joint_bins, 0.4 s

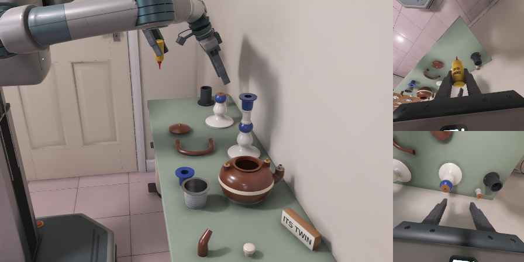R joints 103 20 -107 91 -102 68 -107, 739 -56 160, 42 2 -91, -4 100 0, 71. L joints 109 37 -98 134 -105 69 -112, 529 59 229, 41 -29 -86, 57 82 0, 33. Torso joints 767. Base. Camera 419 -1376 649, 15 87 -47, 99 -16 1

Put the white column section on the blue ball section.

108 92 126 80 123 121 125 141 128 128 128 128 128 128 128 56 128 128 128 128
